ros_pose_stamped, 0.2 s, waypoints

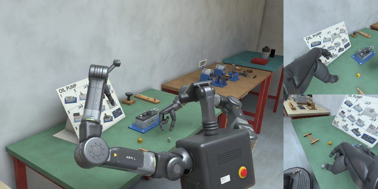R 416 9 69, -38 24 -89, 53 85 0, 15, tips 15 26 125, 16 68 125, 6 44 75, -10 40 66, -22 39 59. L 457 331 260, 8 -50 -86, -99 -17 1, 70, tips 15 -4 125, 24 -89 126, 6 -89 126, -10 -40 66, -22 -39 60. Base. Camera -636 844 714, 80 -51 -33, -52 -85 5
right_pose: {position: {x: 0.4159, y: 0.0095, z: 0.0685}, orientation: {x: -0.269, y: -0.935, z: -0.066, w: 0.222}}
right_gripper: {position: 0.0150}
right_thumb: {thumb_x: 0.0148, thumb_y: 0.0257, thumb_z: 0.1246}
right_index: {index_x: 0.0156, index_y: 0.0676, index_z: 0.1253}
right_middle: {middle_x: 0.0061, middle_y: 0.0438, middle_z: 0.0745}
right_ring: {ring_x: -0.0100, ring_y: 0.0403, ring_z: 0.0659}
right_little: {little_x: -0.0217, little_y: 0.0393, little_z: 0.0592}
left_pose: {position: {x: 0.4571, y: 0.3310, z: 0.2601}, orientation: {x: 0.739, y: -0.622, z: 0.197, w: 0.169}}
left_gripper: {position: 0.0700}
left_thumb: {thumb_x: 0.0147, thumb_y: -0.0043, thumb_z: 0.1247}
left_index: {index_x: 0.0239, index_y: -0.0893, index_z: 0.1255}
left_middle: {middle_x: 0.0063, middle_y: -0.0894, middle_z: 0.1256}
left_ring: {ring_x: -0.0102, ring_y: -0.0404, ring_z: 0.0663}
left_little: {little_x: -0.0216, little_y: -0.0386, little_z: 0.0596}
base: {forward: 0.0000, left: 0.0000, turn_left: 0.000}

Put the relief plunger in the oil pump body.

right_pose: {position: {x: 0.3945, y: 0.0052, z: 0.0529}, orientation: {x: -0.268, y: -0.929, z: -0.070, w: 0.247}}
right_gripper: {position: 0.0155}
right_thumb: {thumb_x: 0.0155, thumb_y: 0.0248, thumb_z: 0.1246}
right_index: {index_x: 0.0154, index_y: 0.0679, index_z: 0.1253}
right_middle: {middle_x: 0.0057, middle_y: 0.0439, middle_z: 0.0739}
right_ring: {ring_x: -0.0100, ring_y: 0.0403, ring_z: 0.0653}
right_little: {little_x: -0.0213, little_y: 0.0387, little_z: 0.0584}
left_pose: {position: {x: 0.4573, y: 0.3313, z: 0.2596}, orientation: {x: 0.739, y: -0.622, z: 0.197, w: 0.169}}
left_gripper: {position: 0.0702}
left_thumb: {thumb_x: 0.0149, thumb_y: -0.0036, thumb_z: 0.1246}
left_index: {index_x: 0.0239, index_y: -0.0891, index_z: 0.1255}
left_middle: {middle_x: 0.0062, middle_y: -0.0893, middle_z: 0.1256}
left_ring: {ring_x: -0.0103, ring_y: -0.0406, ring_z: 0.0660}
left_little: {little_x: -0.0211, little_y: -0.0391, little_z: 0.0593}
base: {forward: 0.0000, left: 0.0001, turn_left: 0.000}
